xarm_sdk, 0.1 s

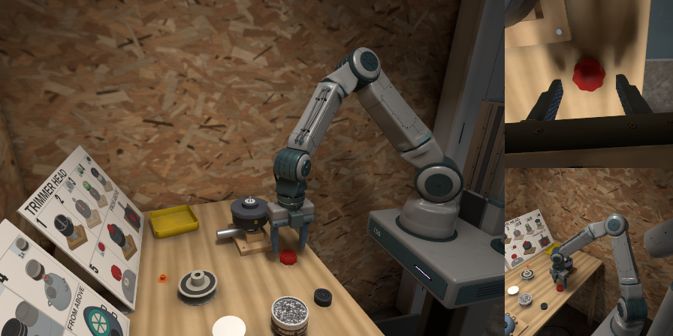R 508 32 888, -1 0 -100, -100 -7 1, 66. Base. Camera 742 654 1341, -20 -92 -34, -98 21 0
arm.set_servo_cartesian([508.4, 32.0, 887.7, 179.5, -0.2, -85.7])
arm.set_gripper_position(513)
base.move(0.0, 0.0, 0.0)

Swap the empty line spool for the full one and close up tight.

arm.set_servo_cartesian([508.6, 31.0, 884.6, 179.5, -0.2, -85.7])
